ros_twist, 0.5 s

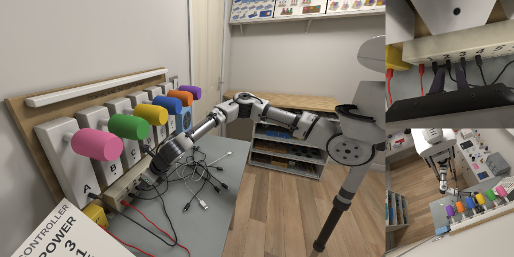R 896 203 907, 62 3 -78, 5 -100 0, 25. Base. Camera 503 604 1391, 36 -83 -43, -92 -39 -2

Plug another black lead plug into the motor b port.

twist: {linear: {x: -0.078, y: -0.087, z: 0.019}, angular: {x: -0.01, y: 0.03, z: 0.97}}
gripper: {position: 0.028}
cmd_vel: {linear: {x: 0.000, y: 0.000}, angular: {z: 0.000}}
